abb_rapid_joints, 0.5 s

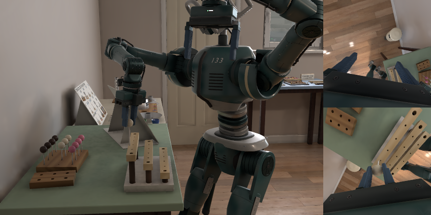R joints 108 24 -105 102 -80 85 -24, 436 -75 244, 7 -11 -99, -98 -18 -5, 28. L joints 152 50 -124 84 -65 103 -129, 451 352 508, 20 8 -98, 42 -91 1, 110. Torso joints 436. Base. Camera 1102 1010 567, -59 -78 -21, -80 60 -2
T_ROB_R: MoveAbsJ [108.2,23.5,-104.5,102.2,-80.2,84.9,-24.4], vmax, fine, tool0;
T_ROB_R: g_MoveTo 28.1;
T_ROB_L: MoveAbsJ [151.7,49.6,-123.7,83.8,-65.0,103.0,-128.8], vmax, fine, tool0;
T_ROB_L: g_MoveTo 110.0;
Set_torso [436.1];
Set_base [0.0,0.0,0.0];

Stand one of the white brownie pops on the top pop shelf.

T_ROB_R: MoveAbsJ [107.7,23.1,-104.6,102.7,-80.1,84.5,-22.7], vmax, fine, tool0;
T_ROB_R: g_MoveTo 24.1;
Set_base [-0.2,0.0,0.0];
